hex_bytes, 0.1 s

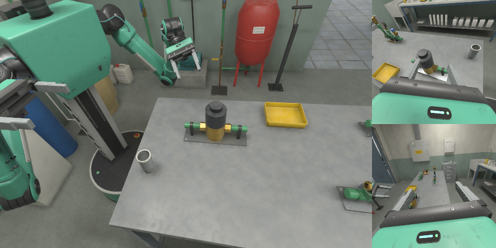R -315 242 291, 99 7 -10, -9 -10 -99, 110. L -26 409 623, 27 48 -84, -95 30 -13, 72. Base. Camera 673, -7 75 66, 100 9 0

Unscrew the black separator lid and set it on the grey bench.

80080080080080080000080A7C985F7FA72D866587800800800
